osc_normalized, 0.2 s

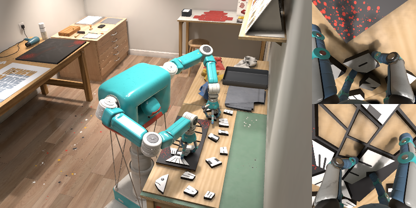R 381 1 52, -2 -1 -100, 99 15 -2, 36, tips 0 -24 123, 86 0 116, 0 25 123, -86 0 116. L 316 395 34, 0 0 -100, -86 -52 -1, 47, tips 0 30 124, 96 0 109, 0 -31 124, -92 0 112. Base. Camera 1082 -1125 1212, -54 65 -54, 79 61 -4

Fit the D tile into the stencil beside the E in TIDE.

[0.005, 0.000, -0.017, 0.000, 0.000, 0.000, 0.66, 0.000, 0.000, 0.000, 0.000, 0.000, 0.000, 0.000, 0.000, 0.000, 0.000, 0.000, 0.000, 0.000, 0.000, 0.000, 0.000, 0.000, 0.000, 0.51, 0.000, -0.007, -0.006, -0.018, 0.000, 0.020, 0.000, 0.013, -0.006, 0.018, 0.000, 0.018, 0.000, 0.000, 0.000]
